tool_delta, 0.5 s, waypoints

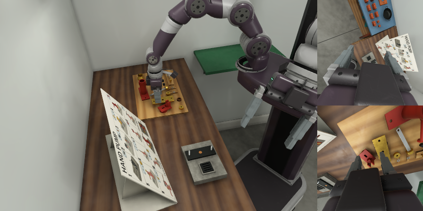R -61 732 909, 2 100 -1, 4 1 100, 56. L 209 412 364, -43 86 -28, -86 -30 41, 94. Base. Camera 815, -5 66 75, 100 8 0

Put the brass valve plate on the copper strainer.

R521542535499502478500 L500500500500500500500 B500500500
